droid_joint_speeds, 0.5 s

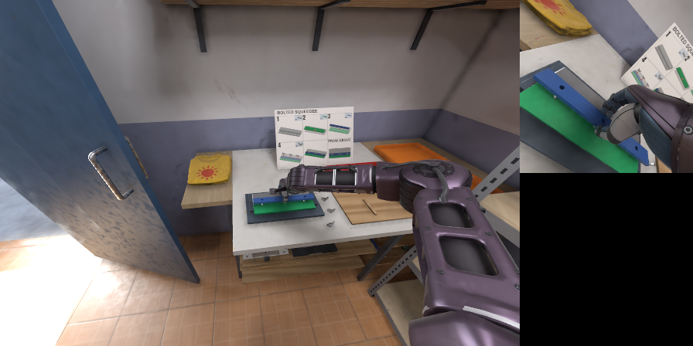R joints 95 42 -117 95 52 -50 76, 588 -169 61, 1 0 -100, 100 -3 1, 19, tips 13 23 104, 20 55 105, 6 56 105, -8 35 47, -18 35 43. Torso joints 670. Base. Camera 135 -14 554, 78 -11 -62, -14 -99 0

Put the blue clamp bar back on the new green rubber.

[-0.03, -0.01, 0.00, -0.01, -0.03, 0.01, 0.02, 0.94, 0.000, 0.000, 0.000, 0.000, 0.000, 0.000, 0.000, 0.000, 0.000, 0.000, 0.000, 0.000, 0.000, 0.000, 0.000, 0.000, 0.000, 0.000, 0.000]
